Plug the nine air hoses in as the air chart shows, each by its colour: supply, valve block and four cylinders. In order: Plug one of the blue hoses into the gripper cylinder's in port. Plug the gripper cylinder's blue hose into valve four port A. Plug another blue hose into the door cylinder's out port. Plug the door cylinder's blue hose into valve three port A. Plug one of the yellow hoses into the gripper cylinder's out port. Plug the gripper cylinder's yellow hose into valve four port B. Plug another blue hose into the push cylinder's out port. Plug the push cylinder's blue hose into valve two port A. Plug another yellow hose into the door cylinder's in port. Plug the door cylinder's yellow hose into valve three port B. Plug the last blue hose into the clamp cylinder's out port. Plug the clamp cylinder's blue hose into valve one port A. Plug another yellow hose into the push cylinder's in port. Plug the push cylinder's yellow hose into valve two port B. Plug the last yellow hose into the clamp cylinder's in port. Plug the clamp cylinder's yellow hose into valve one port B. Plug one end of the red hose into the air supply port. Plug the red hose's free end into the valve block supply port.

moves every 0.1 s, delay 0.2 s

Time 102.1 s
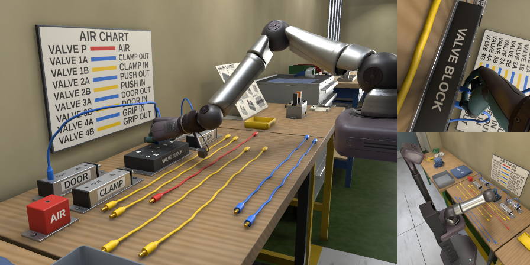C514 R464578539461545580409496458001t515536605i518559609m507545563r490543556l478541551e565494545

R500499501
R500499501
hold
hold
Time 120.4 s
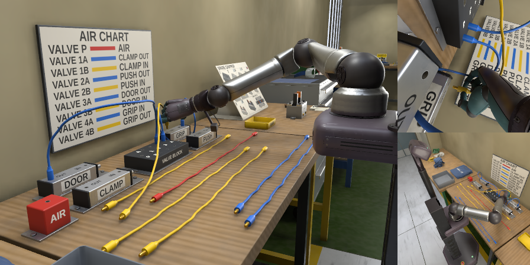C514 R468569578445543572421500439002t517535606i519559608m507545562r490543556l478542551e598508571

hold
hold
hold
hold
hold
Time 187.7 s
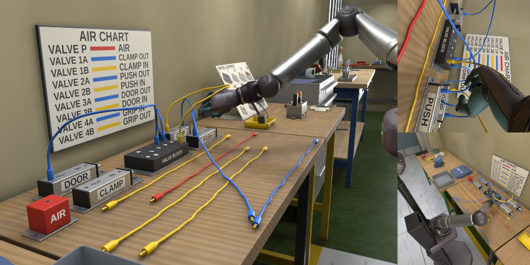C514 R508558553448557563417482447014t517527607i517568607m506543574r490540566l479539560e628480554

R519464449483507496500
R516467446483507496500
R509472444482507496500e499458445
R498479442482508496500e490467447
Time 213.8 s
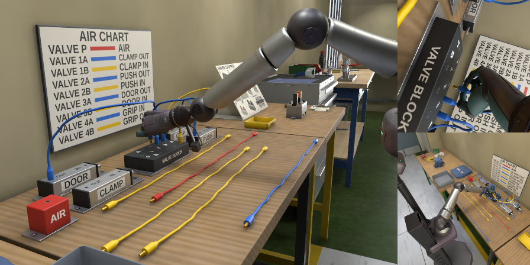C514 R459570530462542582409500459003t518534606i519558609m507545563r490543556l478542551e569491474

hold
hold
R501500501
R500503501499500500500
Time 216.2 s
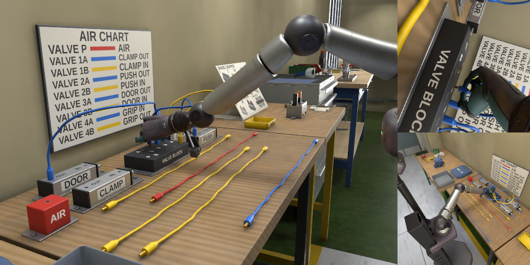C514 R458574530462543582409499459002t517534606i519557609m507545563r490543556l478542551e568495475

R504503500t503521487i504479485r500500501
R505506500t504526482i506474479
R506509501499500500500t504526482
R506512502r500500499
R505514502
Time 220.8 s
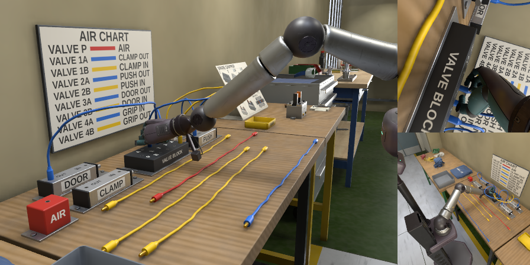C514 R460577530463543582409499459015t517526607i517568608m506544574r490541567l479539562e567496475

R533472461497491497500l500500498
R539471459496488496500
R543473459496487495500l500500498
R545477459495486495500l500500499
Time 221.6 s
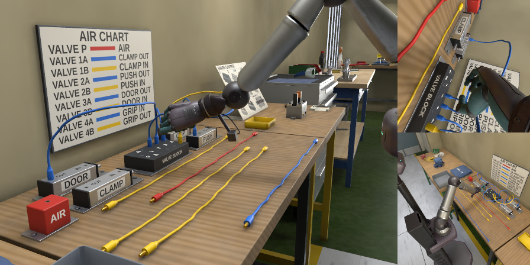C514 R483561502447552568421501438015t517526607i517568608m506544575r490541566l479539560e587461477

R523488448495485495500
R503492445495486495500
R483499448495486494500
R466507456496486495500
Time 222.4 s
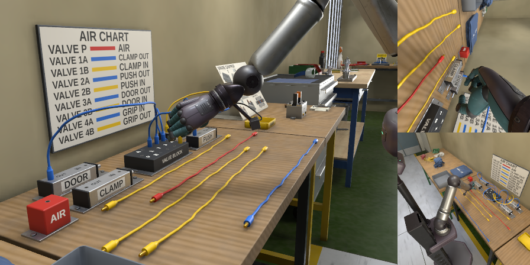C514 R484559469436564543446502416015t517526607i517568608m506544575r490541566l479539560e589459485

R479509500497494499500
R490504501
hold
R500499501
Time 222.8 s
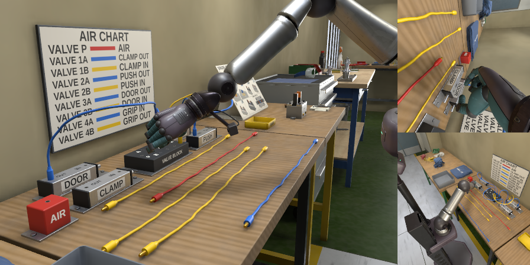C514 R471565466434568533455500410015t517526607i517568608m506544575r490541566l479539560e581472499

hold
hold
B501503500
B504512500
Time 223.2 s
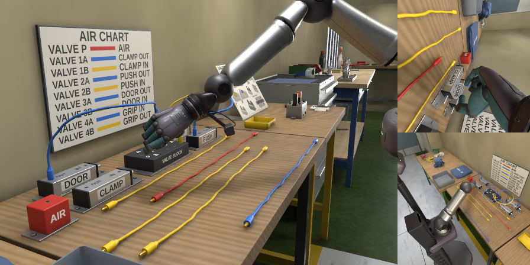C514 R470565466434568531457499410015t517526607i517568608m506544575r490541566l479539560e580474501

B508527499
B511541499
B514550499
B515551499
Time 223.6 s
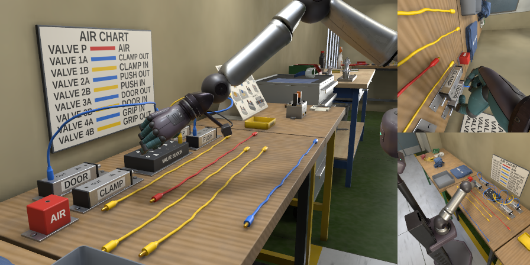C514 R467564463434568531457499410015t517526607i517568608m506544575r490541566l479539560e576474498

B513546499
B509534499
B505519499
hold
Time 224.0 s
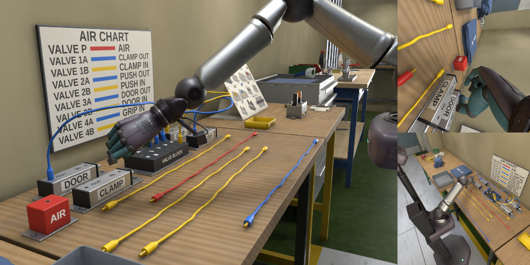C514 R449565445434568532456500410015t517526607i517568608m506544575r490541566l479539560e559474479

hold
hold
hold
hold
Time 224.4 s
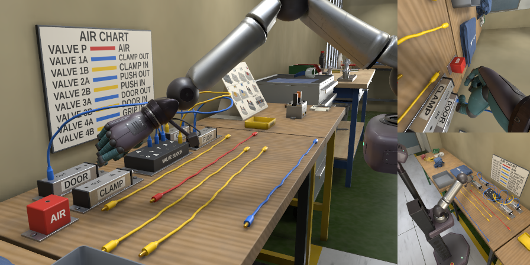C514 R448565444434568532456499410015t517526607i517568608m506544575r490541566l479539560e559474479

hold
hold
R502506500
R501514499
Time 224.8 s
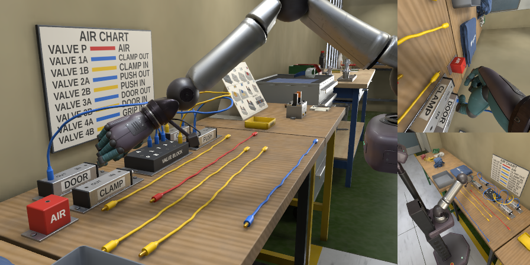C514 R448565444434568532456499410015t517526607i517568608m506544575r490541566l479539560e558474478

R501523498
R501525498
R502521499
R502516500
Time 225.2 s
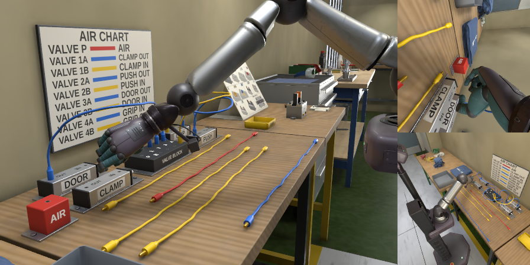C514 R448569443434568532456499410015t517526607i517568608m506544575r490541566l479539560e557477478

R501508500
hold
hold
hold
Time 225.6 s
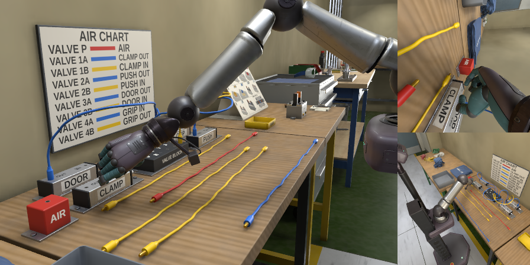C514 R448576443434568532456499410015t517526607i517568608m506544575r490541566l479539560e554480477

R502499500
hold
R501502500
R499506501
R497513502501500499500
R495520502
R494524502
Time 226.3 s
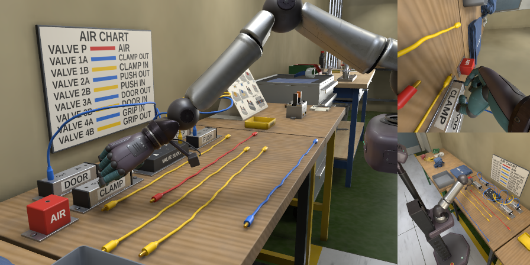C514 R448577443434568532456499410015t517526607i517568608m506544575r490541566l479539560e554481477

R495526502
R501522500
R510517497
R518509493
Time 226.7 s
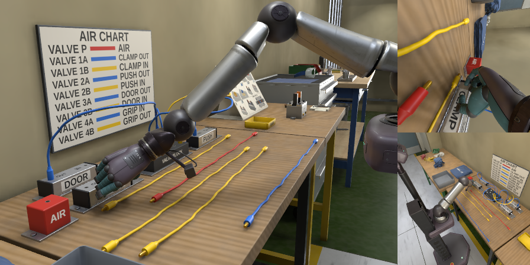C514 R445585444435568532456501410015t517526607i517568608m506544575r490541566l479539560e551488477

R523503490
R526500488
R526499489
R523499490
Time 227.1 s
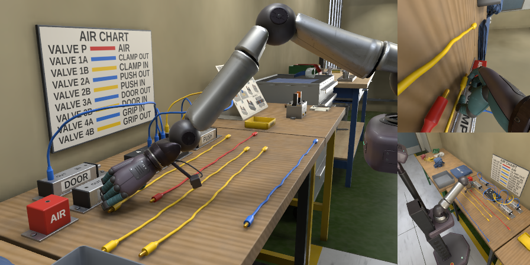C514 R451590441434568532456500410015t517526607i517568608m506544575r490541566l479539560e550486472

R518499493
R512499495
hold
hold
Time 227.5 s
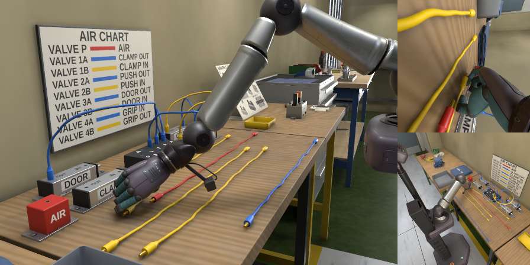C514 R458590438435568532456500410015t517526607i517568608m506544575r490541566l479539560e551482468

hold
R501487501
R501477502499500500500
R502476502495504499500
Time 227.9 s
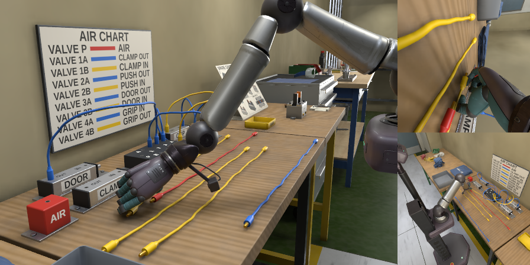C514 R459590437435568532456501410015t517526607i517568608m506544575r490541566l479539560e552481468

R504483501490509497500
R503490501487513495500
R502494501485515494500
R502495501484515494500
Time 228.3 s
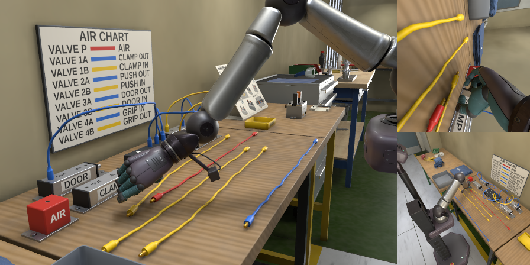C514 R460583437438572531451495413015t517526607i517568608m506544575r490541566l479539560e555476469

R502495501484516495500
R502495501484516495500
R502496500484515495500
R503497501484515495500
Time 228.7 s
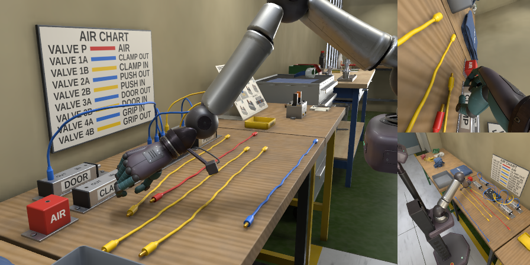C514 R460582438448581528436485424015t517526607i517568608m506544575r490541566l479539560e555475469

R503497502484515495500
R503496501484515494500
R503496501484515494500
R503496502485515494500
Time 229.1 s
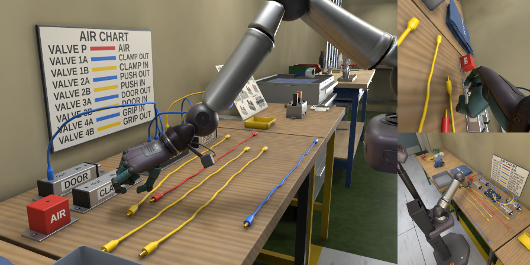C514 R461582438458588520422476442015t517526607i517568608m506544575r490541566l479539560e556474469

R503497502485515495500e501499502
R503497502484516495500
R503498502484516495500
R503497503484516495500
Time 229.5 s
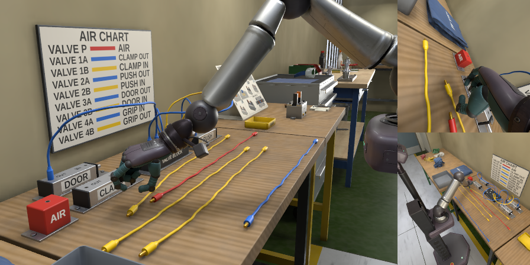C514 R462581437467594509412473462015t517526607i517568608m506544575r490541566l479539560e557473469

R503498502485515494500
R504498502484515494500
R504498502484515494500
R504498503484515495500
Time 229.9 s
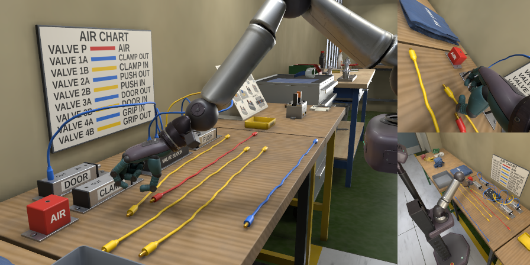C514 R463580438474596496405474486015t517526607i517568608m506544575r490541566l479539560e557473470

R503498502485515495500
R504498502485515495500
R504498501484515495500
R504499502484515494500
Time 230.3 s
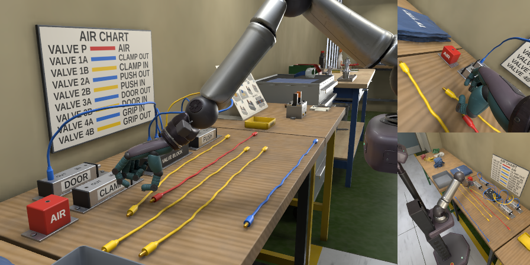C514 R464580438479596480403481511015t517526607i517568608m506544575r490541566l479539560e558472470

R504499503484515494500
R504498502486514495500
R504498502487513496500
R503499501490510497500
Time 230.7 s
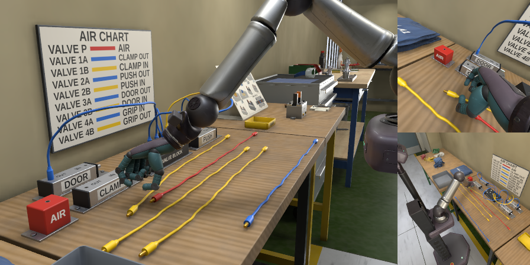C514 R465580438480592465406492532015t517526607i517568608m506544575r490541566l479539560e559471471

R502499501493507498500
R502499501
hold
hold
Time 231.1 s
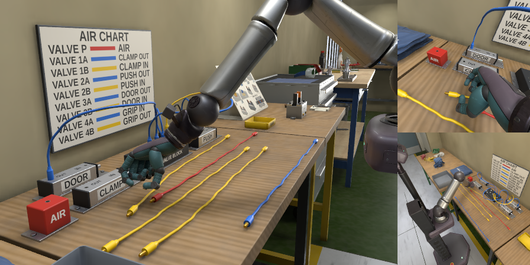C514 R466580437479588457409499542015t517526607i517568608m506544575r490541566l479539560e559471471

hold
hold
R500504496499496500500
R497510492499492500500
R495517488499487499500
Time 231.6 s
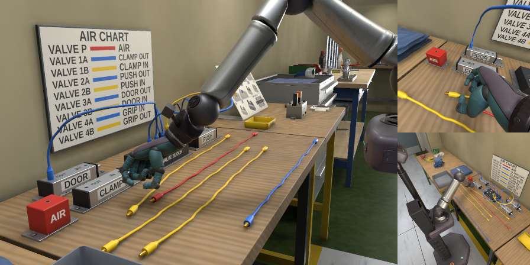C514 R466580438479588457410499543015t517526607i517568608m506544575r490541566l479539560e559471472

R494521486500484499500
R496522488500487500500
R498520492
R500516497
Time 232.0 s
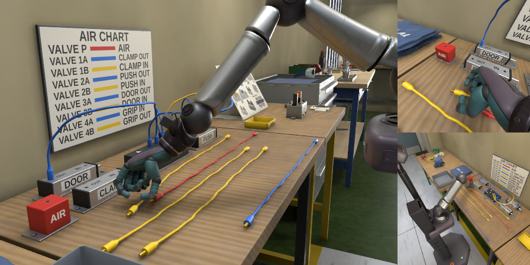C514 R464587432488588453404501527015t517526607i517568608m506544575r490541566l479539560e554480476

R501511499
R501506500
hold
hold
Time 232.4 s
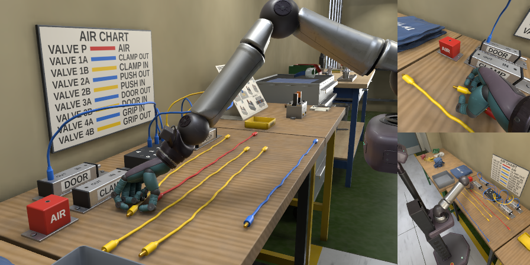C514 R463592432488587453403501525015t517526607i517568608m506544575r490541566l479539560e553484478

R501500500500499500500
hold
hold
hold
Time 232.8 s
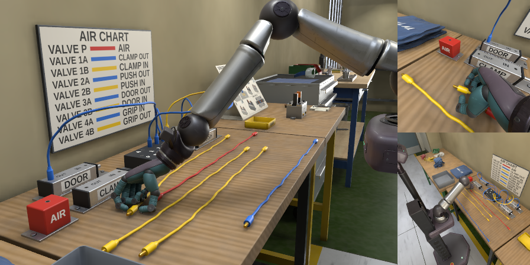C514 R463592432488587453403500525015t517526607i517568608m506544574r490541566l479539560e553485479

R502500500m500499500
R501501500
R501502500
hold
